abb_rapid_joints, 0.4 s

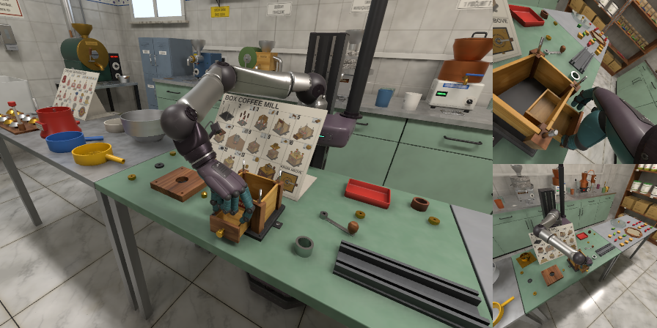R joints 43 84 77 66 -42 74 -83, 608 0 73, -2 0 -100, -11 99 0, 60, tips 15 8 125, 24 82 125, 6 84 126, -10 41 66, -21 39 60. Torso joints 666. Base. Camera 970 242 419, -78 -44 -45, -51 86 4
MoveAbsJ [42.9,84.1,77.1,65.9,-42.0,74.1,-82.8], vmax, fine, tool0;
g_MoveTo 60.3;
Set_thumb [15.3,7.7,124.9];
Set_index [24.1,82.4,125.5];
Set_middle [6.4,83.6,125.6];
Set_ring [-10.2,40.7,66.4];
Set_little [-21.1,38.7,59.8];
Set_torso [666.0];
Set_base [0.0,0.0,0.0];

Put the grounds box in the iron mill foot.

MoveAbsJ [31.9,86.3,75.3,45.1,-38.7,82.9,-81.1], vmax, fine, tool0;
g_MoveTo 42.9;
Set_thumb [15.4,21.6,123.6];
Set_index [23.4,74.7,125.3];
Set_middle [6.4,75.0,124.5];
Set_ring [-10.2,39.7,66.1];
Set_little [-21.2,39.8,59.7];
Set_base [0.1,0.1,0.0];
